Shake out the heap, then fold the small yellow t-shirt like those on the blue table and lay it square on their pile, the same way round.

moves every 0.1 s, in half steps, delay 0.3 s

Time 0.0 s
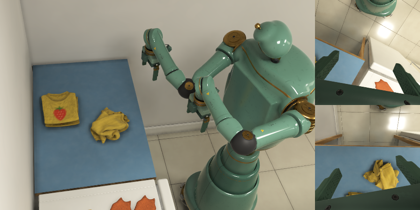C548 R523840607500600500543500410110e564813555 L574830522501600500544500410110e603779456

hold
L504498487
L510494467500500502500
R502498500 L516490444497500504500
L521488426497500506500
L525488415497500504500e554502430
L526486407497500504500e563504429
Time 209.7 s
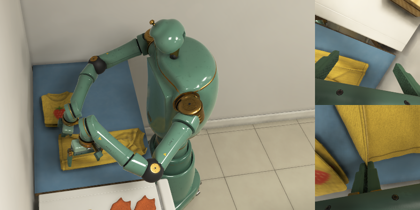C548 R420897544469595510510514401004e459835605 L456851476487599494409486461110e524823451

R509520471507496509500
R506518475507496509500
R503514480507494507500
R502512486507496507500
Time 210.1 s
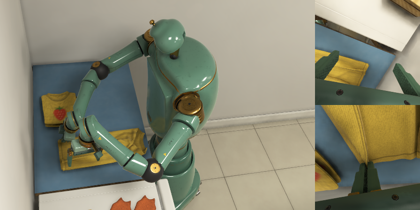C548 R422900538464592515511520403004e464836596 L456851476487599494409486461110e524823451

hold
R502500498502498502500
hold
hold
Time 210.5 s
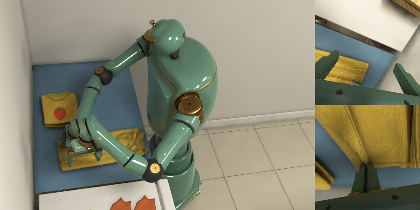C548 R422903533459589518513525404004e468837590 L456851476487599494409486461110e524823451

hold
R500504502502502500500
R499506504504502501510
hold
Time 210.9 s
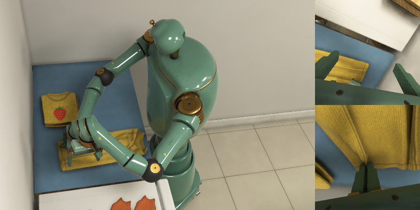C548 R422903533458589518513526404004e468837590 L456851476487599495409486461110e524823451

hold
hold
hold
hold
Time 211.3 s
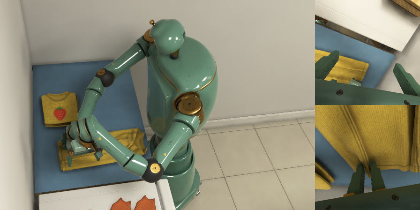C548 R422904534458589520512527405014e469837589 L456851476487599495409486461110e524823451

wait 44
R502500500500500500513
hold
R500498500
hold
hold
hold
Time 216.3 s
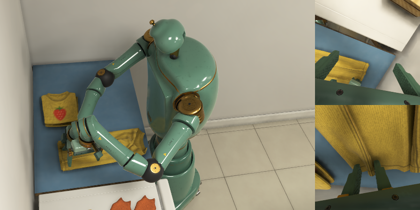C548 R422904534458589520512527405027e469837589 L456851476487599495409486461110e524823451

R502498500
R505496497
R506492491
R509486483
R511480482
R513476484
